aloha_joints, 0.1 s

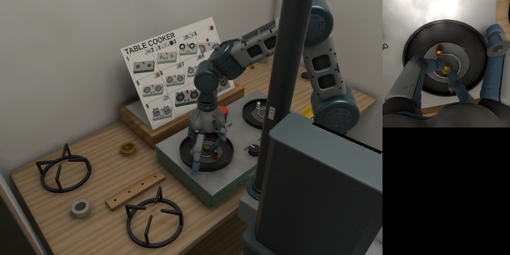R joints -43 -80 18 115 0 47 12, -8 406 103, 0 0 -100, -36 93 0, 13, tips 0 -16 157, 101 0 154, 0 16 157, -102 0 154. Torso joints 582. Base. Camera -613 -91 832, 56 52 -64, 67 -74 -2
[-0.753, -1.391, 0.309, 2.008, -0.003, 0.824, 0.209, 0.08, 0.000, -0.016, 0.157, 0.101, 0.000, 0.154, 0.000, 0.016, 0.157, -0.102, 0.000, 0.154, 0.582, 0.000, 0.000, 0.000]

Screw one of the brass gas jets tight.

[-0.752, -1.391, 0.309, 2.006, -0.003, 0.828, 0.183, 0.00, 0.000, -0.015, 0.157, 0.105, 0.000, 0.152, 0.000, 0.017, 0.157, -0.104, 0.000, 0.153, 0.582, 0.000, 0.000, 0.000]
